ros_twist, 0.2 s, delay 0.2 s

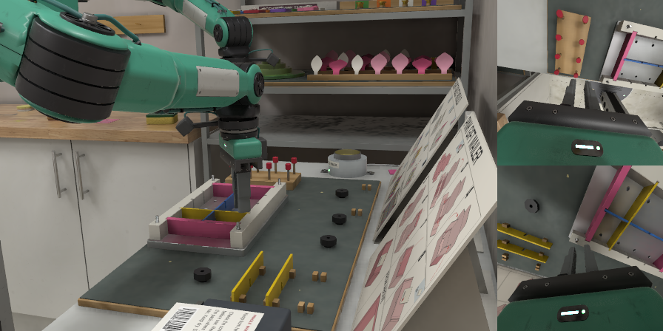R 496 71 923, 0 0 -100, -56 83 0, 17. L 364 442 1000, 1 0 -100, 0 -100 0, 17. Base. Camera 800 -799 1231, -31 92 -25, 95 31 -4

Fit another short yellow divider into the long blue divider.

right_twist: {linear: {x: 0.129, y: -0.147, z: 0.001}, angular: {x: 0.00, y: 0.01, z: 1.21}}
right_gripper: {position: 0.017}
left_twist: {linear: {x: 0.000, y: 0.000, z: 0.000}, angular: {x: 0.00, y: 0.00, z: 0.00}}
left_gripper: {position: 0.017}
cmd_vel: {linear: {x: 0.000, y: 0.000}, angular: {z: 0.00}}
